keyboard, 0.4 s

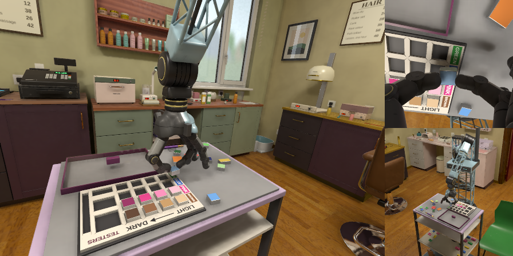R -33 270 479, 2 100 1, 79 -2 61, 20, tips 0 -24 158, 30 101 173, 0 20 160, -30 100 173. Base. Camera 329, 2 28 96, 100 -8 0

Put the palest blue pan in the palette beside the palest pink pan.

> a8 f6 s16 e6 x15
